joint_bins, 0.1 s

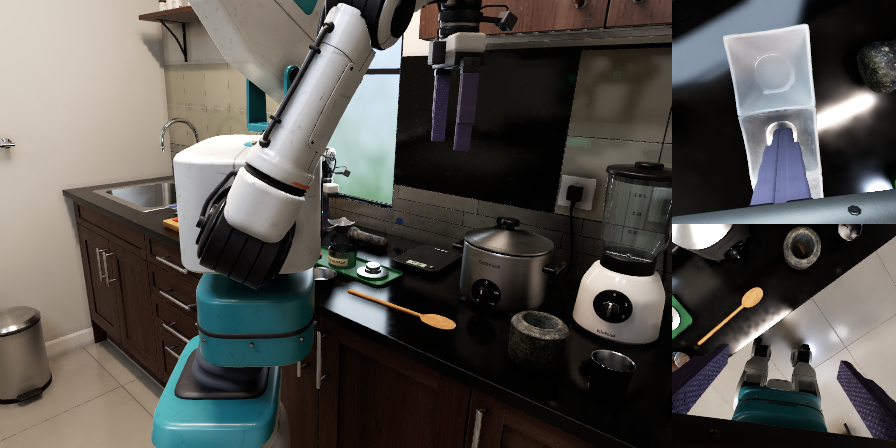R joints 154 -5 -119 59 -21 103 -126, 371 29 432, 0 0 -100, 0 -100 0, 128. L joints 71 99 -89 47 -76 79 -26, 180 799 33, -1 0 -100, 45 -89 -1, 0. Torso joints 391. Base. Camera 125 -754 511, 6 96 -29, 100 -6 2

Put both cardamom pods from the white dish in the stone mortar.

128 128 128 128 128 128 128 255 128 129 130 130 127 129 129 6 128 128 128 128
